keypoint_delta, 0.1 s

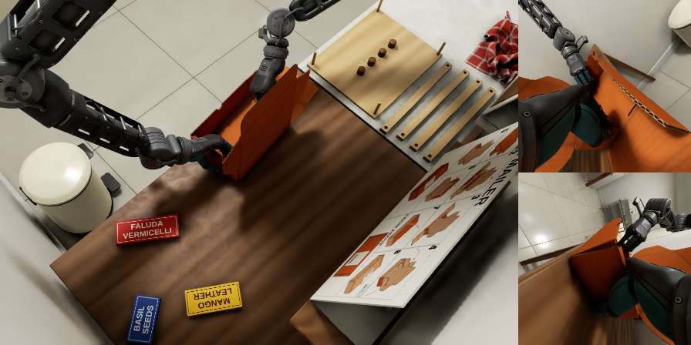R -34 1060 522, 53 79 -30, 59 -10 80, 14, tips 15 30 125, 20 61 126, 4 58 126, -13 58 122. L 86 1044 697, 34 87 -36, 68 4 74, 0, tips 15 -32 123, 21 -44 124, 4 -44 123, -12 -45 121. Base. Camera 1079, 5 90 43, 100 -5 0

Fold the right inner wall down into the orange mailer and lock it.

R496516498510494504493497481t501501500i501494500m500495500r500495500 L502502501500501499500501499t507471487i497517491m501510494r501502499 B500500500
